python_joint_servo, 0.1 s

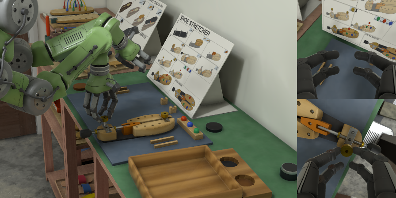R joints -33 -33 75 66 126 140 -42, 375 -8 80, 0 0 -100, -93 -36 0, 21, tips 19 -18 147, 18 20 147, -18 12 145, -18 -14 145. L joints -9 -20 61 70 132 89 -85, 609 207 138, 61 26 -74, 40 -92 0, 28, tips 18 22 130, 18 -21 130, -18 -22 131, -18 22 131. Torso joints 744. Base. Camera -99 -1367 816, 39 82 -43, 91 -42 2
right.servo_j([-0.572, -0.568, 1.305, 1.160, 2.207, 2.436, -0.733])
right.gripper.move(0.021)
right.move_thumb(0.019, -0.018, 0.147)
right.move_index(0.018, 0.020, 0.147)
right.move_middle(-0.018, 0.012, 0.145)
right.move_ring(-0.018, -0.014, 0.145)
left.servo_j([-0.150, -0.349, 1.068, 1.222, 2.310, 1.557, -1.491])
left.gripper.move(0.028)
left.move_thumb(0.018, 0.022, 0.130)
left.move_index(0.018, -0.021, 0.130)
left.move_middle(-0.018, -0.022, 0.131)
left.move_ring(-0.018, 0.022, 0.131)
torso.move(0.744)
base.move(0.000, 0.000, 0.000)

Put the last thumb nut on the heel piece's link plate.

right.servo_j([-0.571, -0.566, 1.295, 1.164, 2.213, 2.426, -0.726])
right.gripper.move(0.006)
right.move_thumb(0.019, -0.011, 0.145)
right.move_index(0.018, 0.010, 0.144)
right.move_middle(-0.018, 0.009, 0.144)
right.move_ring(-0.018, -0.010, 0.144)
left.move_index(0.018, -0.022, 0.130)
